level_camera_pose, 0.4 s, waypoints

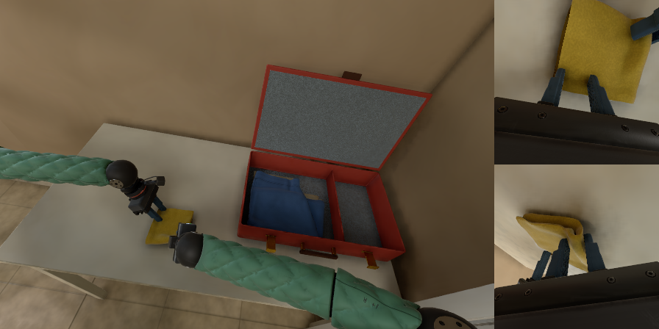R -138 766 295, -35 82 45, -4 47 -88, 24. L -222 770 385, 43 89 -14, -4 -14 -99, 35. Base. Camera 799, 9 76 64, 99 -12 0
R466692324465582545496547412024 L445693346543589486496486401035 B500500500

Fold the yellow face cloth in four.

R455693324503583556496556417024 L444693346543589486496486401036
